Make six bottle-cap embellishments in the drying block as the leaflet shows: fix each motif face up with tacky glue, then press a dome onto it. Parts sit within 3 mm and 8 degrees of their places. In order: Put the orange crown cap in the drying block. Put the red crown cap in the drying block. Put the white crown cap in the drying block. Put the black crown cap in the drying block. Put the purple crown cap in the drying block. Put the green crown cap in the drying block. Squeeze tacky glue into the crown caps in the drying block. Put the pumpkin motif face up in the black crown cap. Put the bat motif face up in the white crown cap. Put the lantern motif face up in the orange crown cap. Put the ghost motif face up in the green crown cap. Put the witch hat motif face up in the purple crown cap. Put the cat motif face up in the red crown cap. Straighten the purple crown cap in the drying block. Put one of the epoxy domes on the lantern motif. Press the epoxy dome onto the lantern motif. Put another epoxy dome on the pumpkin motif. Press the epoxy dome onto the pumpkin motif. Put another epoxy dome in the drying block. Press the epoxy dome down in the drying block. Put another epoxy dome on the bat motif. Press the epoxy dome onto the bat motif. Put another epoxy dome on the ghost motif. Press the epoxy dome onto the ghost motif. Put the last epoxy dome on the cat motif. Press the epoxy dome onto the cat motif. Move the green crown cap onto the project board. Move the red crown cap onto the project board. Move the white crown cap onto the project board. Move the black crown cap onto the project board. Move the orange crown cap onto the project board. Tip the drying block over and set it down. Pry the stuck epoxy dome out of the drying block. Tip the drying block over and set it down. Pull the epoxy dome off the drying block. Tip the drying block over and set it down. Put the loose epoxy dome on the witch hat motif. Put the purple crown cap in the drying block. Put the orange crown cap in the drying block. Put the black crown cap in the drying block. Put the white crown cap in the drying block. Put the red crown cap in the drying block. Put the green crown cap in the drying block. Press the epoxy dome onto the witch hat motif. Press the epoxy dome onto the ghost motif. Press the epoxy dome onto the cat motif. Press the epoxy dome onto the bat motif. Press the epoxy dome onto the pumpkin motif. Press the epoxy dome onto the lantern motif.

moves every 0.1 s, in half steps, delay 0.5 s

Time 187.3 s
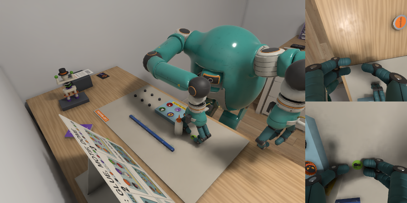C537 R534636374500600500559500419028t500477630i512522631m488523631e496584438 L583611339500600500412500453022t500520629i512481631m488481630e657560354

Rt500507500i500495500m500495500
hold
Ri500495500m500495500
Rt500499500i500499500m500499500
Rt500500498i500498499m500499499
Rt500498500i500499500m500499500
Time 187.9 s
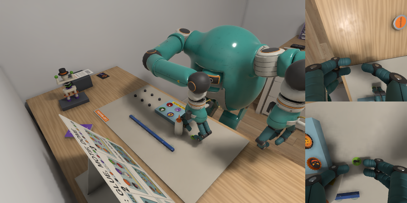C537 R534634373500600500559500419028t500477630i512522631m488523631e496583438 L583611339500600500412500453022t500520629i512481631m488481630e657560354

Rt500501499i500498499m500498499
Rt500501501i500499501m500498501
Rt500501500i500499500m500499500
Rt500499500i500500501m500501500
Rt500501500m500499500
